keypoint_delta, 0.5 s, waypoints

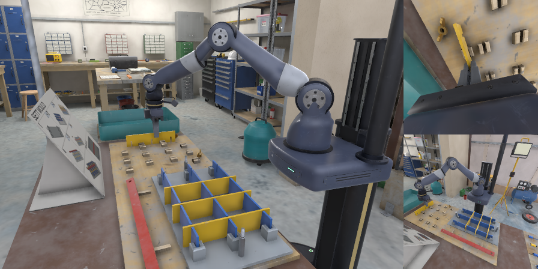R -193 380 1110, 0 100 0, 34 0 -94, 4. Base. Camera 434, 0 32 95, 100 -1 0

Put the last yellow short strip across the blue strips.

R510420490502500496498500504 B500500500
